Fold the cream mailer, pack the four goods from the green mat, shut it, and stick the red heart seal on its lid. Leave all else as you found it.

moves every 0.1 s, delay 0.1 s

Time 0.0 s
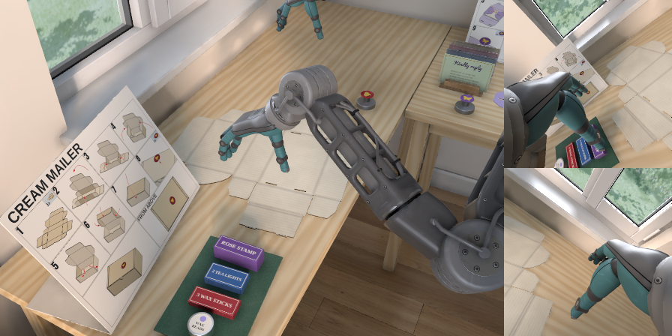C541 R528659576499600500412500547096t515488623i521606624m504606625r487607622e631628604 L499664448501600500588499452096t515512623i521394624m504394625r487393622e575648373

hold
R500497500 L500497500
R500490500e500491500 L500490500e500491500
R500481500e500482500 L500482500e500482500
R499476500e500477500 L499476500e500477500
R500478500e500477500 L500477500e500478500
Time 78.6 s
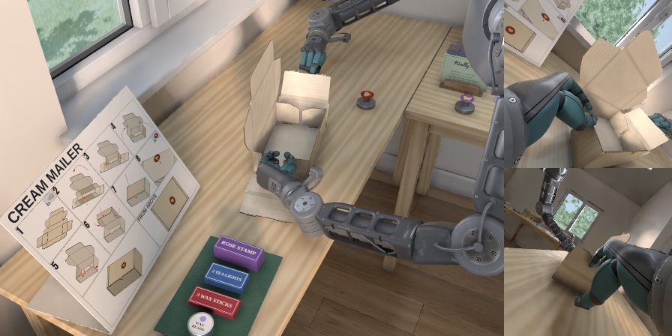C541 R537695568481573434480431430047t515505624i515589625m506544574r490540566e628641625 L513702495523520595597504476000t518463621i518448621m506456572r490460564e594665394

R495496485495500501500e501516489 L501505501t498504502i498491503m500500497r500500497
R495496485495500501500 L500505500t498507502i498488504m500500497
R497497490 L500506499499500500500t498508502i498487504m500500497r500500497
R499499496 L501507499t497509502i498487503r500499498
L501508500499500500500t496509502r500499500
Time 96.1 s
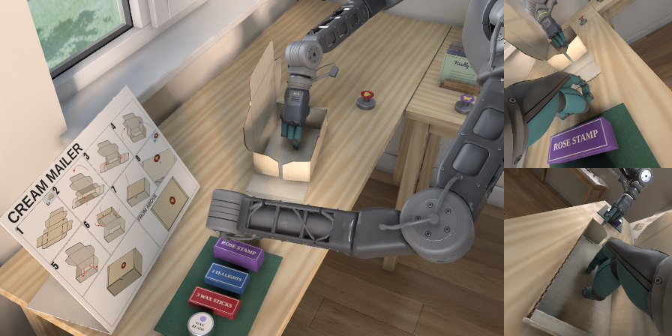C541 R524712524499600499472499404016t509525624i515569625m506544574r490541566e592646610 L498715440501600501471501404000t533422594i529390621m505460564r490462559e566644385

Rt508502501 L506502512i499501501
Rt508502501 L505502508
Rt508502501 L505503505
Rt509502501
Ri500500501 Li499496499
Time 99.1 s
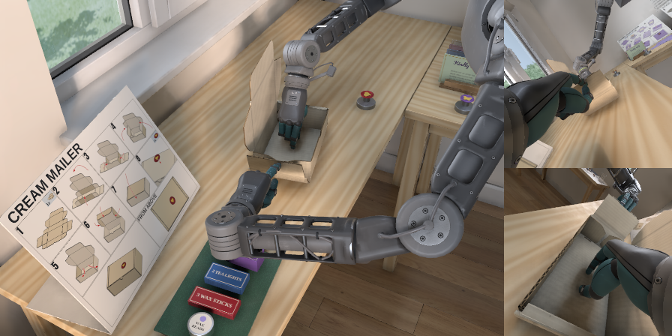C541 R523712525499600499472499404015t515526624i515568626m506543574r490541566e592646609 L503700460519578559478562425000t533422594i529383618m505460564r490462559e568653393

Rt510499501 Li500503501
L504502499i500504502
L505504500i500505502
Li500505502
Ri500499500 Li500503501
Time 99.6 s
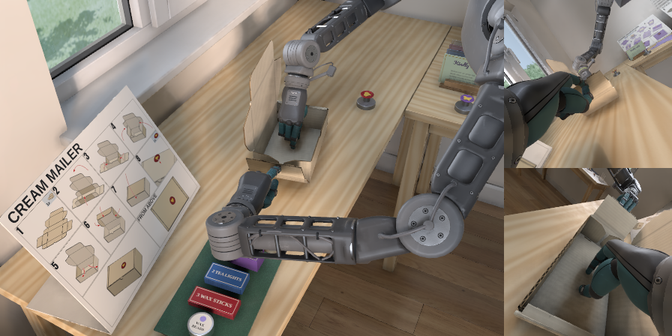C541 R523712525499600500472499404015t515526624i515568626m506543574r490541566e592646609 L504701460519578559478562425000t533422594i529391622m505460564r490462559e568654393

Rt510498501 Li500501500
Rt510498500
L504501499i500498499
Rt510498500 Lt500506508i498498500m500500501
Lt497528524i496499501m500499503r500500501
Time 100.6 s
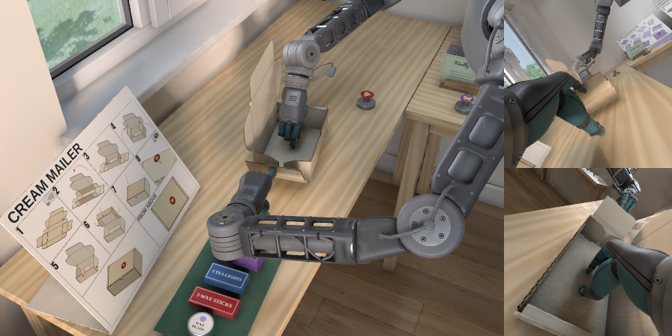C541 R523712525499600499472499404015t515525624i515568625m506543574r490541566e592646609 L504701460519578559478562425058t519499626i518395624m506458572r490461563e568654393

Li496499500r500499502
hold
Li497499499
Rt510498502
L504500500t500491501i500509501
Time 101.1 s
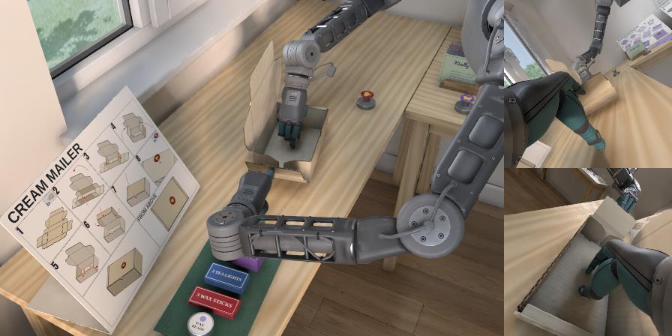C541 R523712525499600499472499404015t515526624i515568625m506544574r490541566e592646609 L504701460519578559478562425070t515512623i514398625m506457574r490460566e568654393

L505499503501500500500t500489501i501512501
Rt509497501 L507498505502500499500t500486501
Rt509496501 L508497506502500499500t500495500
L508497506502500499500t500495500i501498499
L508497505502500499500i501499500
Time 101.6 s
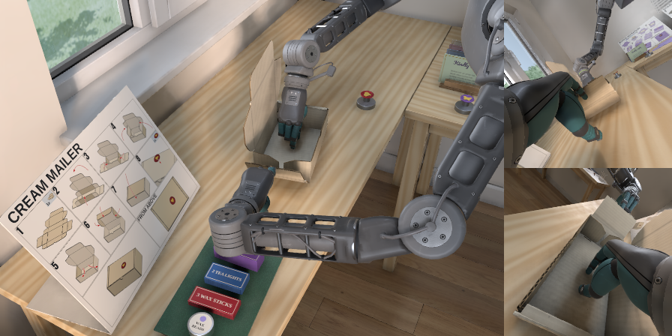C541 R523712525499600500472500404015t516526625i515568625m506544574r490541566e591646609 L505699463519577561478564427049t515498624i515411626m506457574r490460566e569654393

L508497506502500499500t500489500i501508500m500500499r500500499
L507498506502500499500t501480499i501518499m500500497r500500497
Rt509496500 L507498507502500499500t501477498i501521498e500500500
Rt508496500 L507498507502500499500t500507500i500491499m500500502r500500501
L506497506502500499500i499480500
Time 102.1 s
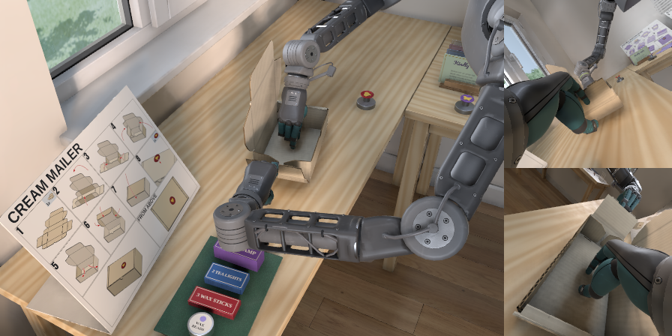C541 R523712525499600500472500404016t515525624i515568625m506544574r490541566e591646609 L507697467520574564479567429021t516478624i516428625m506457572r490460564e570655393

Rt508496501 L506498507503500499500i499476500
L506498507i499486499r500500501
L507498507502500499500
L507498507502500499500
L506498508503500499500i500499499
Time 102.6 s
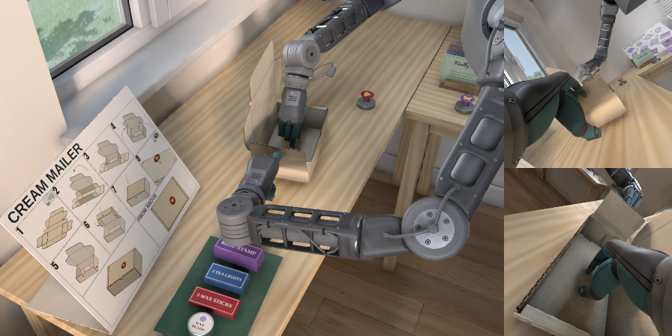C541 R523712525499600499472499404016t515525624i515568625m506544574r490541566e592646609 L509695471521571567480570432049t515495624i515405625m506457575r490460566e571656395

L506498508503500499500i500500499
L506499508502500499500i500501500
L506499506502500499500i500501500
Rt508497502 L505500503i500502501
Ri499502501 Li500502500
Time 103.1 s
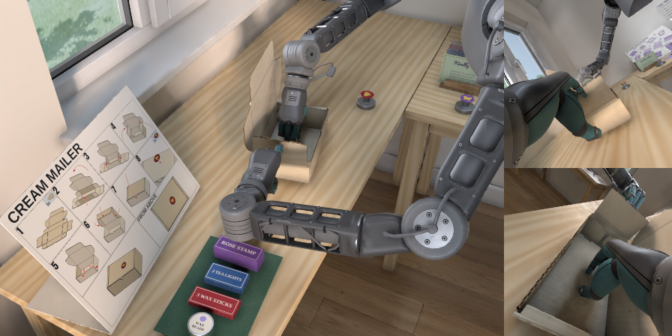C541 R523712525499600499472499404016t515525624i515568625m506544574r490541566e592646609 L510694475522568570481573435048t515495624i515408625m506457575r490460566e572658396

Li501502500
Li501502500
Li501502501
Rt508496501 Li500501501
L505500504t500495500i500506500
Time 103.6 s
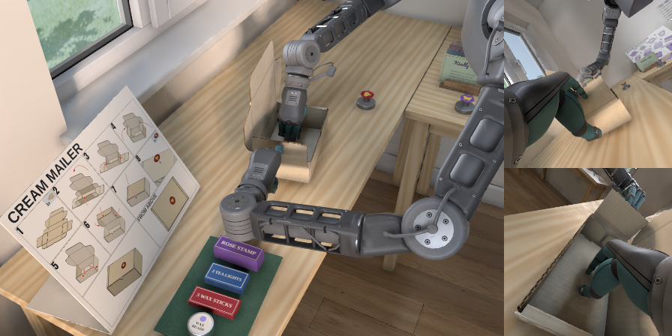C541 R523712525499600500472499404015t515526625i515568626m506543574r490541566e591646609 L510694475522568570481573435046t515495624i516411626m506457575r490460566e572658396

Rt508495501 L509498515502500499500i500504500
L513499525503500499500i500504500
Ri500503500 L514502529t500496500i500505500
L513506527497500501500t500496500e501504505
L511508523492499503500i500505500e498499500
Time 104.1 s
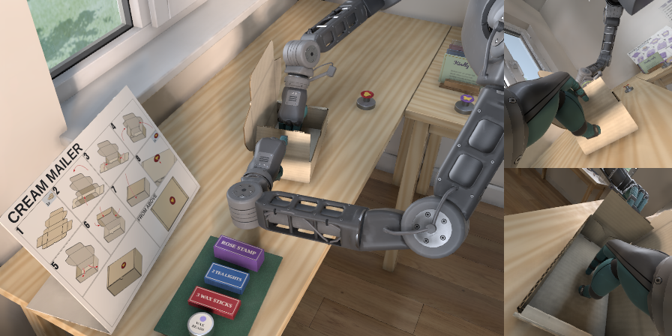C541 R523712525499600500472499404015t515526624i515568625m506543574r490541566e591646609 L513694486522566572481575437036t515489624i515419625m506457575r490460566e573660400

L509509518486499504500t500497500i500505500
L509509516480500506500t500496500
L508509514474500508500t500496500i500505500
L507509511469500510500t500496500i500505500
Rt507495501 L507509509465500511500t500496500i500504500
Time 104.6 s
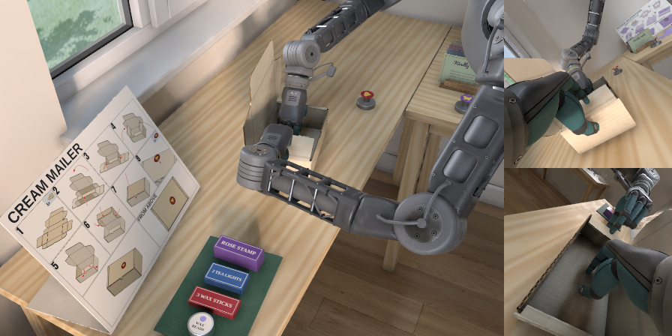C541 R523712525499600500472500404016t515525624i515568625m506544574r490541566e591646609 L516698494514588545475547416028t515484624i515426625m506457575r490460566e570657397

L506510507462500511500t500496500i500505500
L505510506462500512500t500496500i499500500
L504510504463500512500t500496500i500499500
L504510502467499510500t500495500
L503508500475499508500t500495500
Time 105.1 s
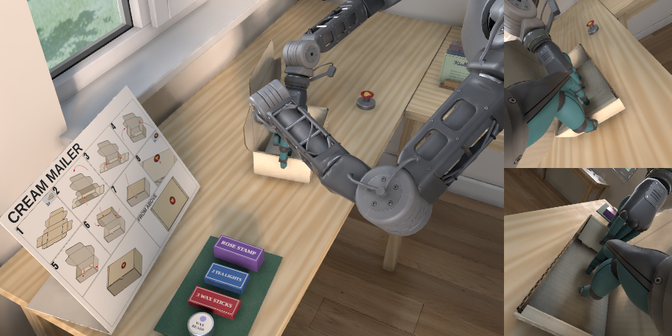C541 R523712525499600500472499404016t515525624i515568625m506544574r490541566e591646609 L516703495493597476472475407021t515477624i515427625m506457575r490460566e552649406

L503507498483500505500t500495500
L502504496491500503500t500498500i500502500
L502503496498500501500t500494498i500507499m500500498r500500499
L503502495502500499500t500494498i500508499m500500497r500500498
L502502495504500498500
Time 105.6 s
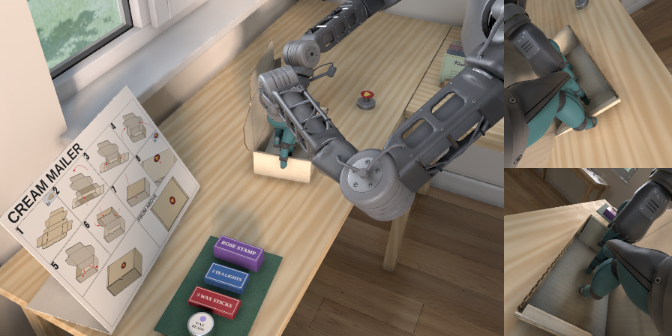C541 R523712525499600499472499404016t515526624i515569625m506544574r490541566e592646609 L516704494488592462473460412015t515472624i515428625m506457574r490460565e549648411

L502501496505500498500m500500498r500499498
L502502496505500498500i501506499
Ri500502501 L502501496506500498500i501506499
L502501496507500498500m500500499r500500499
L502501495507500498500t500498500
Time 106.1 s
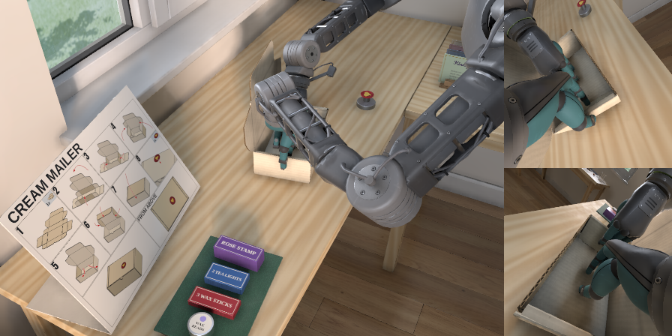C541 R523712525499600499472499404016t515525624i515569625m506544574r490541566e592646609 L516705493491595471472470409011t515469623i516431625m506457571r490459563e551648407

L502502495507500498500i500506499
L502501495507500497500t500498500
L502501495506500498500t500498500
Rt507495502 L502501496503500499500t500498500i501506499
Li501507499
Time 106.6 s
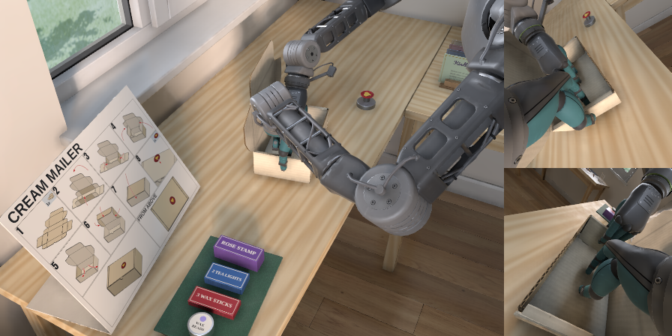C541 R523712525499600499472499404016t515525624i515568626m506544574r490541566e592646609 L516705492494598482472481406008t516467623i515431625m506457570r490459562e554649403

Lt500499500
Ri500501500 Lt500498500
Rt507494501 Li501507499
Rt506493501 L503501498502500499500
L503501498503500498500
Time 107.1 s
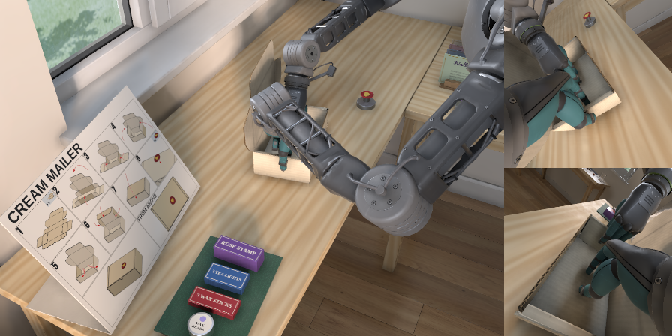C541 R523712525499600500471499404015t515526624i515569626m506544574r490541566e592646609 L516705493495598483472482406007t516466623i516432625m506457570r490459562e555649402

Ri499501500 Lt500496499i501509498
L503501498501500500500t500495499i501510498
Lt500494498i501511497m500499499r500500499
Lt500493498i501512497
Rt506494502i500501500 Lt501492498i501514497m500500498r500500498
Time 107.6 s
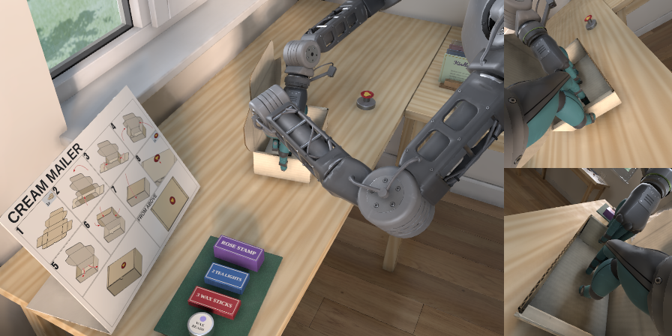C541 R523712525499600500472499404016t514525624i515568625m506544574r490541566e592646609 L516705493496599485471485405006t515465623i515433625m506456569r490459562e555649402

Lt501491497i502514496
Lt501489497i502515496m500500499
L502500497t501487496i502517495r500499499
L502499496t501486495i502517495m500499499
Lt502486495i503519494
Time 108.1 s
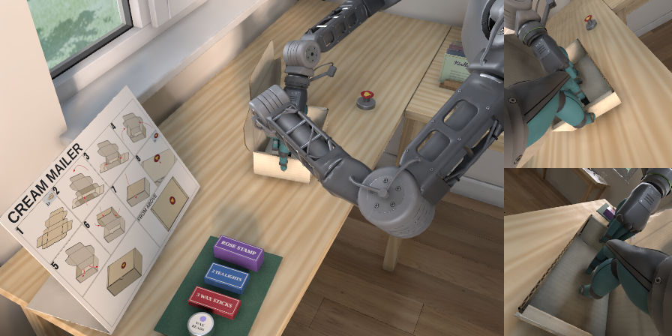C541 R523712525499600500471500404015t514526624i515569625m506544574r490541566e591646609 L516705492496599485471485405004t515464623i515433625m506456568r490458560e555649402

Lt502485495i503520494m500500499r500500499
Lt502485494i504522493m500500499
Rt506493501i501500500 Lt502483493i504523492r500500499
hold
Lt502482493i503525491m500500498r500499499
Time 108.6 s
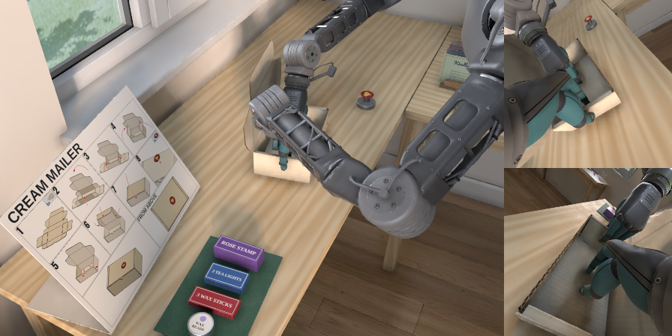C541 R523712525499600500471500404016t514526624i515569625m506544574r490541566e591646609 L516705492496599485471485405004t515463623i515433626m506456566r490458559e555649401

Ri500499501 L502499497t502481492i504526490
hold
L502498497t503479491i505528489r500500499
hold
Lt503477490i505530488m500499499r500500498
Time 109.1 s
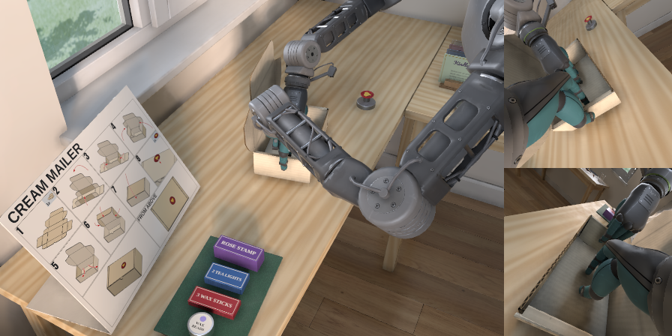C541 R523712524499600499472498404016t514525624i515568626m506543574r490541566e592646609 L516705492496599486471485405003t515463623i515434625m507456564r490457558e556649401

Ri500501500
Rt506495502
L502498498
hold
hold
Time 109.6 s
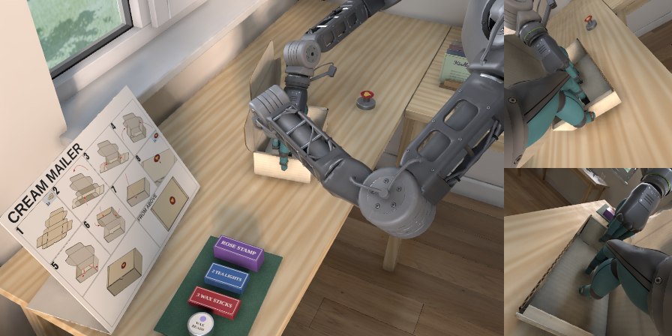C541 R523712525499600499472499404015t514526624i515569626m506544574r490541566e592646609 L516705492496599485472485405003t516463623i517434626m506455564r490457556e556649401

hold
hold
L502501498501500499500t502482492i503522491m500500499
Rt506495501i499500499 L502504499502500499500t501486494i501517493
L503507499t501489495i500511495
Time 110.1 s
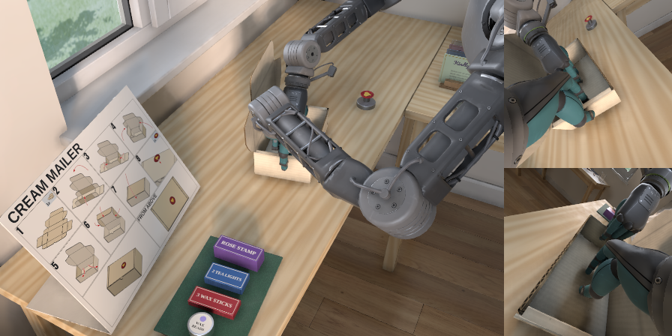C541 R523712524499600500472499404016t514525625i515568626m506544574r490541566e592646609 L515705492496599486472486405000t517460622i518441624m507455563r490457556e556649401

L503509499t500490496i499509497
Ri500501500 L502511499t501490497i501507498
L502513498t501490497i501506499
L503514498i501505498
L503515497t501489496i501504499
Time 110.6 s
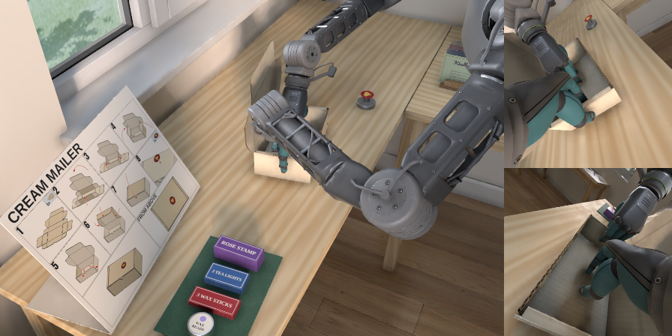C541 R523712524499600500471500404016t514525624i515568625m506544574r490541566e591646609 L515707492496599488471487405000t517463623i516443623m507454560r490457556e556650401

Ri500500501 L503515497t500491497i501506498
L503515496
hold
L503514495i501504499
hold
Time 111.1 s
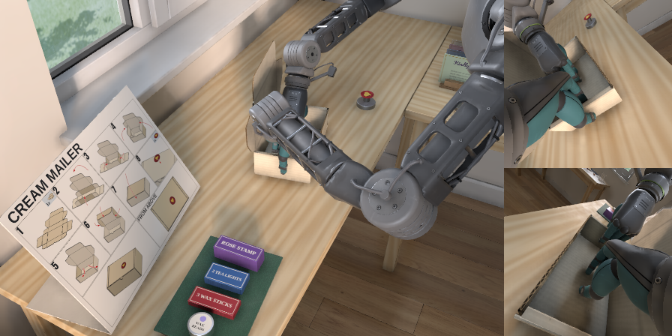C541 R523712524499600499471499404016t514525624i515568625m506543574r490541566e592646609 L515708493495599488471487405000t517465623i517445623m507455558r490457556e557650402

Rt506496501i500501500 Li500503499
L503513495t500492498m500500502
L503509495500500497500t500497499i500501499
Ri500501500 L503505494501500497500t500501500i500499500m500500501
L503503494502500498500t500503500i500496501
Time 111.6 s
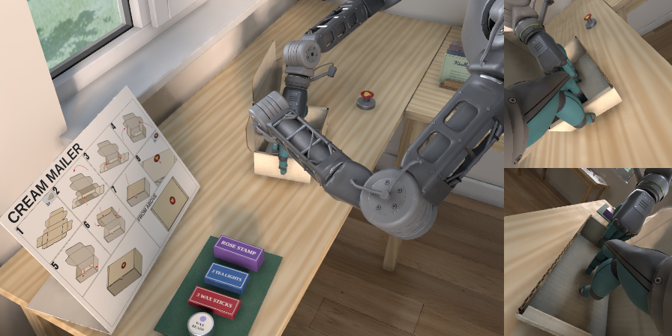C541 R523712525499600499472499404016t514525624i515568625m506544574r490541566e592646609 L515708493496599488471488405002t516466624i517444623m507454559r490457556e557650402

Rt507496501 L503501494502499498500t500505500i500495501
L502499494503499497500t500518500i500480502m500501505r500502504
L502496495504500497500t499516501i499483502m500504510r500501505
L503490496505500498500i499487501m499501512r500501505
R510515500 L503483497504500499500t499504500i499495500m499500515r500501506
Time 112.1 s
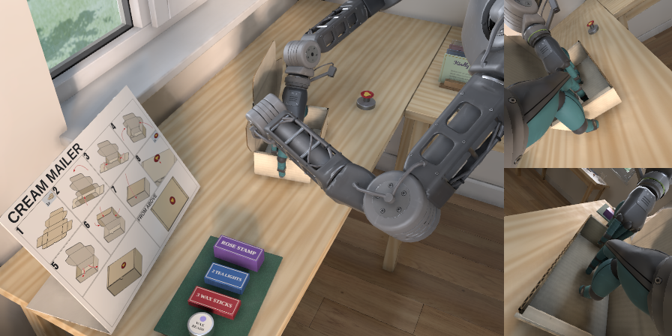C541 R523712524499600499472499404016t514525624i515568625m506544574r490541566e592646609 L515705491498600494471494404027t516483625i516425625m507457568r490459560e558649399

R510507500i499501501 L502473497504500498500m499499508r500501505
R510497501t507497502 L501467495504500499500m500500502
R508478501 L496470482504501502500r500500502
R504458501499500499500t497502500 L490478468504503506500
R502448504t495503499 L483490454504504509500
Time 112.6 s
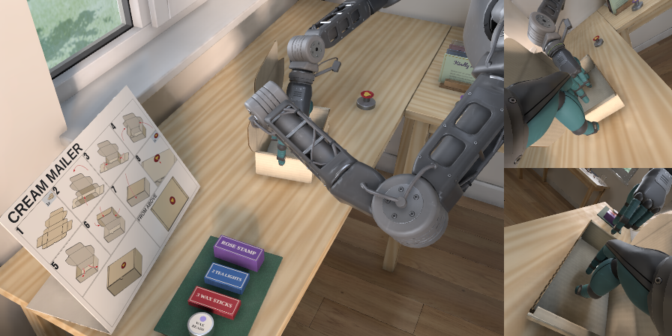C541 R526703525501600499471499404019t520522626i514570626m506543574r490541566e592643612 L514691484495600501469500405029t515484624i515423625m506456574r490460566e559644391

R504449510498500500500t495503499i501499499e503478519 L480500446504504509500
R511460529494500501500 L479506443503504507500
R515471549489500502500 L477506443502504505500
R517479561486500503500 L475506445501503502500
R517483564485500504500 L474507444499503500500
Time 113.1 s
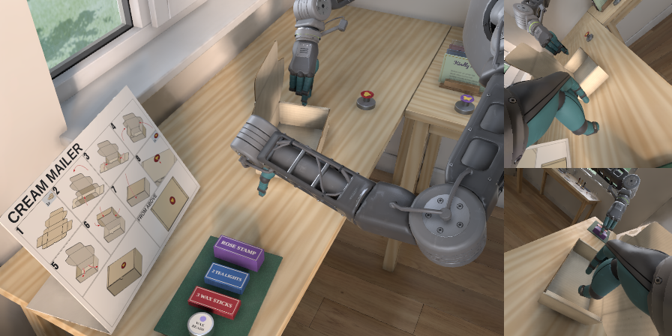C541 R531684539498599488472488405016t516525625i515568625m506544574r490541566e601633624 L503691458484598507463501407029t515484624i515423625m506456574r490460566e566637378

R517485564485501505500 L474506443499503500500
R515486560486501504500 L475507445499503500500e497491496
R509491539491500503500 L480516455500502500500
R503497515496500501500 L484522467
L491517482499501500500
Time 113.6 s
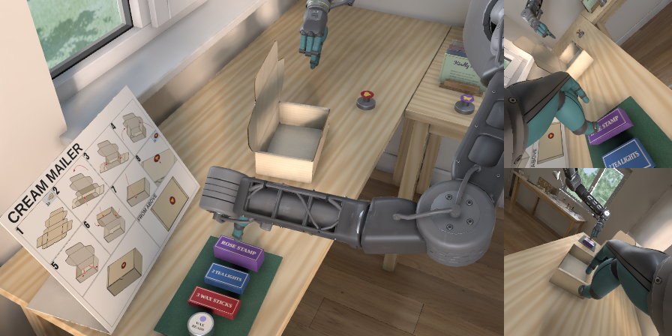C541 R537677564492594467473466410016t516525625i516568625m506544574r490541566e625620635 L491698430485599508459502409029t515484624i515423625m506456574r490460566e566634376

L497507494
hold
hold
hold
hold
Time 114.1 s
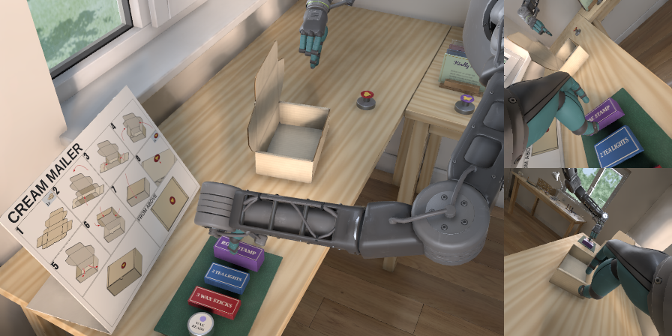C541 R537677564492594467473466410016t516525625i516568625m506544574r490541566e625620635 L490700429485599507458500409029t515484624i515423625m506456574r490460566e566634377

R500501500 L499500501
L497499501
L497499501
R500501500 L498499500
hold
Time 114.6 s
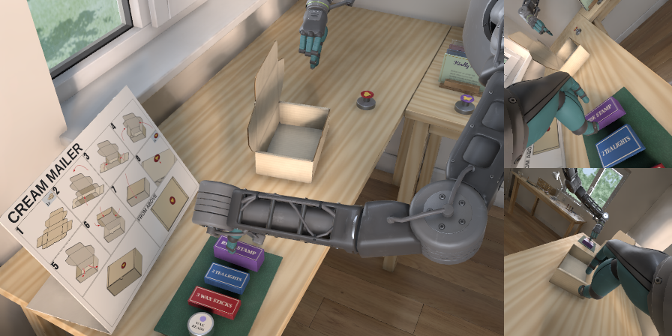C541 R537677564492594467473466410016t516525625i516568625m506544574r490541566e625620635 L489699429485599507459500409029t515484624i515423625m506456574r490460566e565634377

hold
hold
L499507499
L499514498
L500517498500501500500
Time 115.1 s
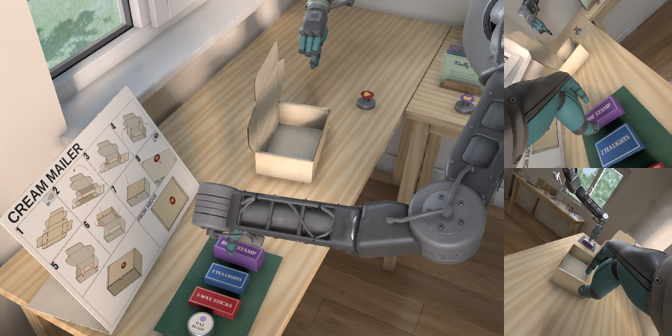C541 R537677564492594467472466410016t516525625i516568625m506544574r490541566e625620635 L489702429485599507459500409029t515484624i515423625m506456574r490460566e565635378

L500515499
L500513499
L500511500
L500507500
hold
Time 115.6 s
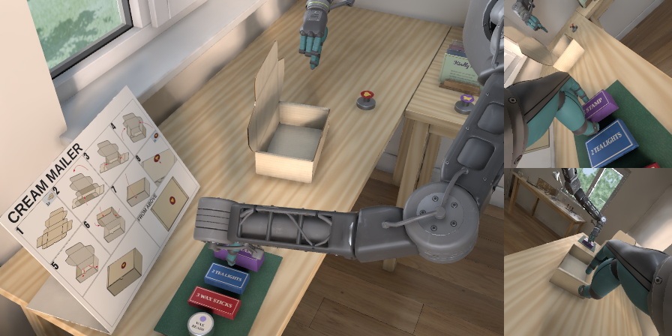C541 R537677564492594467472466410016t516525625i516568625m506544574r490541566e625620635 L489708428485599508458500409029t515484624i515423625m506456574r490460566e564638380

hold
L500500500
Lt500495500i500504500
hold
Li500504500
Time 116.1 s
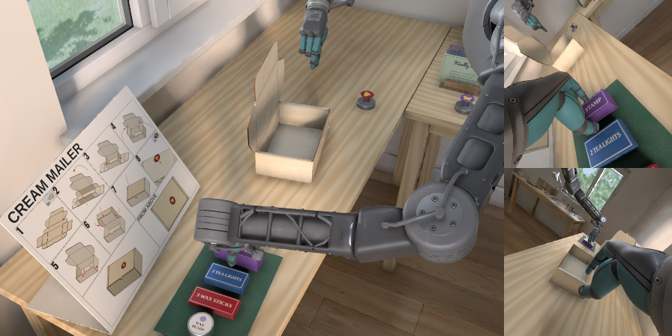C541 R537677564492594467472466410016t516525625i516568625m506544574r490541566e625620635 L489708428485599507458500409027t515482624i515424625m506456574r490460566e564638380

Lt500496500i500504500
Lt500496500i500504500
Li500504500
Lt499500500i500499500
Lt500497499i500503499
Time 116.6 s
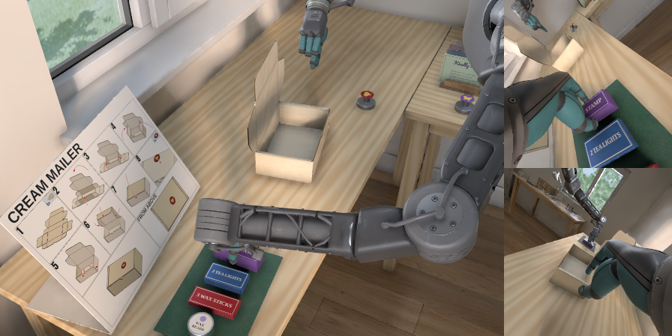C541 R537677564492594467472466410016t516525625i516568625m506544574r490541566e625620635 L489708428485599507458500409020t515477624i515428625m506457574r490460566e564638380

Lt500492499i500507499m500500497r500500497
Lt501489498i501511498
Lm500500497r500500497
Lt500489498i501511498m500500497r500500497
Lm500500497r500500497
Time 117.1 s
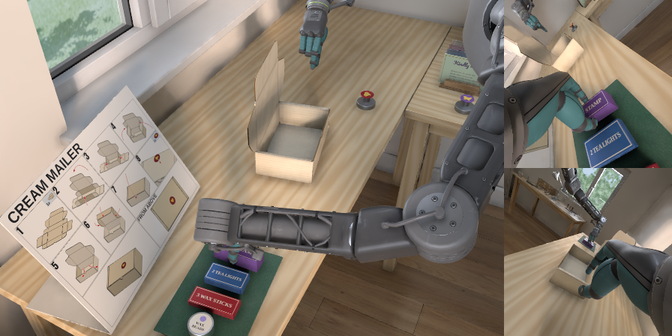C541 R537677564492594467473466410016t516525625i516568625m506544574r490541566e625620635 L489708428485599507458500409018t515476624i515430625m506456570r490460562e564638380

Lt501489498m500500497r500500497
Lm500500497r500500497
hold
L500499500m500500497r500499497
L500492500
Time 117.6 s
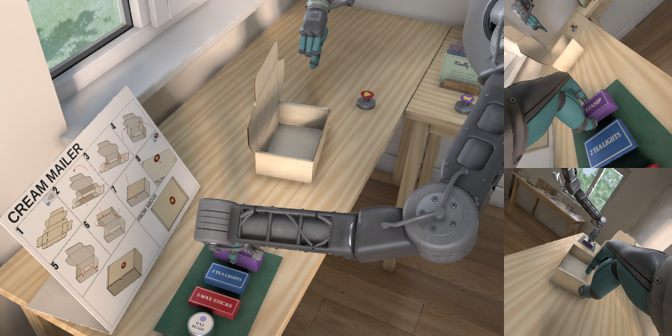C541 R537677564492594467472466410016t516525625i516568625m506544574r490541566e625620635 L489708428485599507458500409018t515476624i515430625m506456566r490459558e564638380

L500482501
L501468504m500499498r500499499
L504459511500499500500
L513466529500498500500
L522480547500497500500t500489498r499499499e504496495
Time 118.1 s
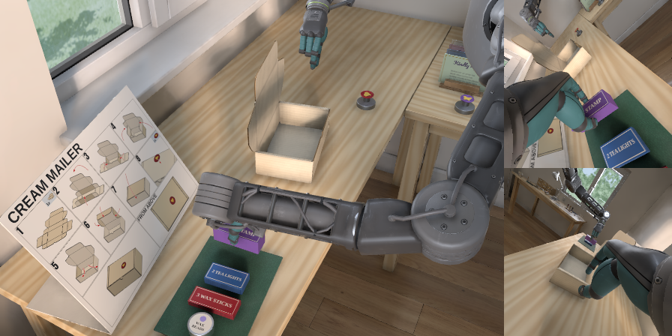C541 R537677564492594467473466410016t516525625i516568625m506544574r490541566e625620635 L491693434484599507459500409018t515476624i515430625m506455563r490458556e566633376

L527489558500497500500e501501500
R500500500 L527490560501497500500e498505505
L526491560501497500500
L525492560501497500500
L524495561501497500500
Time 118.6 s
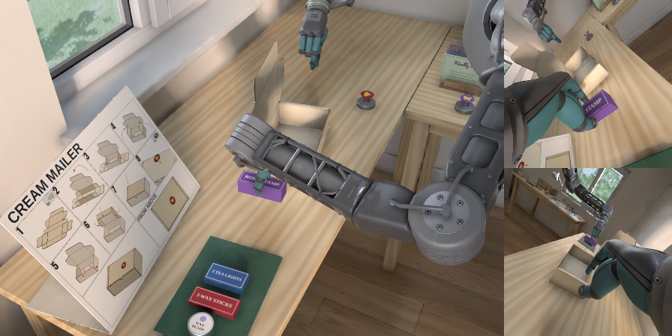C541 R537677564492594467473466410016t516525625i516568625m506544574r490541566e625620635 L504688465484599506464500407018t515475625i515430625m506455563r489457555e564637379

L522497562
L520499562500498500500
L518500563500498500500
L518501563501498500500
L518501562501498500500
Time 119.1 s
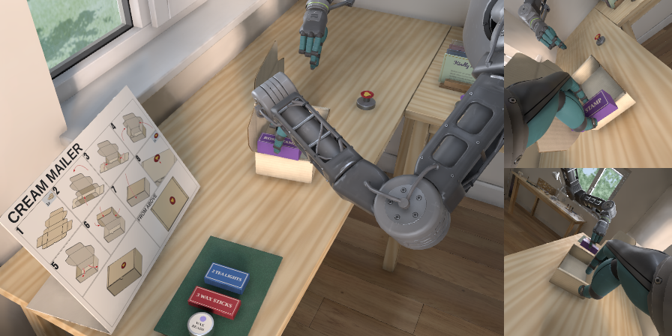C541 R537677564492594467472466410016t516525625i516568625m506544574r490541566e625620635 L514688498484599505468500405018t515475625i515430625m506455563r489457555e557647397

L518502559500498500500
L516502555500498500500
L514503550
L512504543501499500500
L508503526
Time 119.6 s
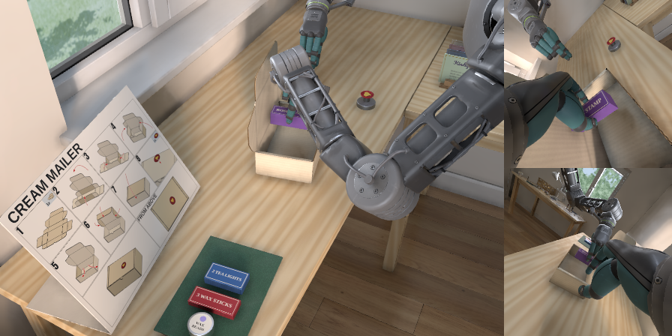C541 R537677564492594467472466410016t516525625i516568625m506544574r490541566e625620635 L522689523484599505470500404018t515475625i515430625m506455563r489457555e552652415

L503501509
hold
hold
L502516500
L503531501
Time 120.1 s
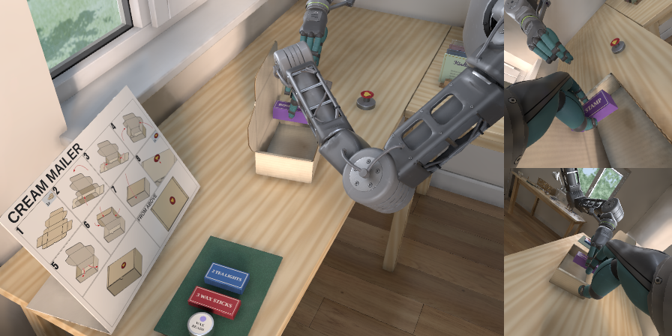C541 R537677564492594467473466410016t516525625i516568625m506544574r490541566e625620635 L523690528484599505471500404018t515475625i515430625m506455563r489457555e552654420

L503537500
L501531500
L500524500
L500519500
L500514500
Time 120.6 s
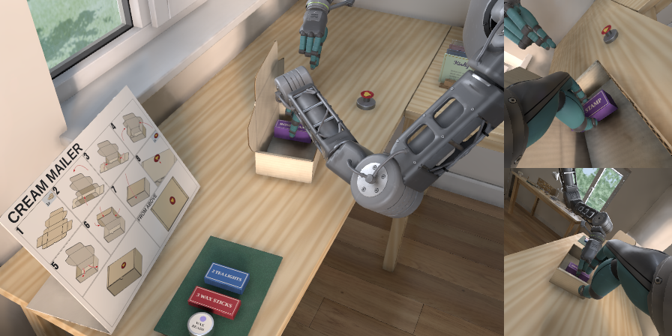C541 R537677564492594467472466410016t516525625i516568625m506544574r490541566e625620635 L524707528484599505471500404018t515475625i515430625m506455563r489457555e556658421

L500509500
L500504500
hold
hold
L500500500
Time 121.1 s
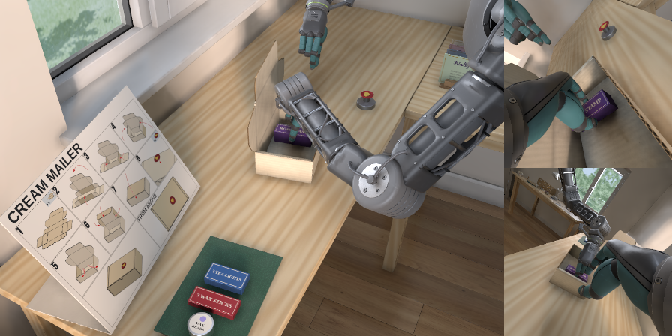C541 R537677564492594467473466410016t516525625i516568625m506544574r490541566e625620635 L524709528484599506471501404018t514475624i515430625m506455563r489457555e557658421

hold
hold
hold
L500500500
hold
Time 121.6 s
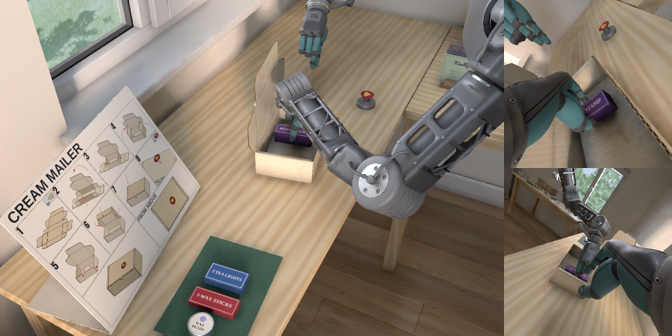C541 R537677564492594467472466410016t516525625i516568625m506544574r490541566e625620635 L524709528484599505471500404018t514475624i515430625m506455563r489457555e557658421

hold
hold
Lt500493498i501508498
Lt500498500i500502500
Lt500501500i500499500
